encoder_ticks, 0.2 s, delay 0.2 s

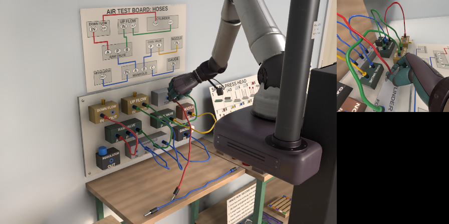R joints 28 53 -3 91 -100 -57 -17, 617 -123 1151, 72 0 -70, 0 100 0, 0, tips 26 41 122, 16 58 124, 6 44 68, -10 41 61, -21 40 55. Torso joints 966. Base. Camera -405 790 1604, 71 -61 -35, -66 -76 0
2362,2654,2019,3088,914,1403,1859,0,26,41,122,16,58,124,6,44,68,-10,41,61,-21,40,55,966,0,0,2048

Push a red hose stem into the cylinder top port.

2361,2658,2019,3073,914,1401,1866,0,15,38,124,16,56,125,6,44,65,-10,42,58,-21,40,53,966,0,0,2048
